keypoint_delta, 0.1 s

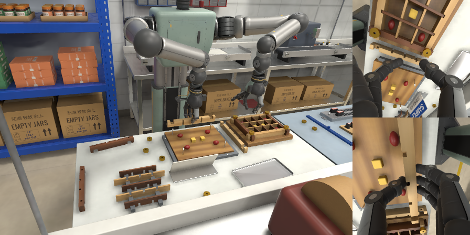R 105 604 1032, -4 100 7, -31 -7 95, 12, tips 0 -15 144, 23 14 146, 0 14 146, -23 14 146. L 397 542 1049, -1 100 0, 58 0 -81, 28, tips 0 24 145, 23 -101 131, 0 -22 147, -23 -103 129. Base. Camera 713, 2 50 86, 100 -4 0

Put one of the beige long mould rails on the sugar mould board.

R506512506498498511505500488t500519491i500489496m500489496r500490496 L500500500497500503502500496t500500500i500497497m500501500r500499500 B500500500
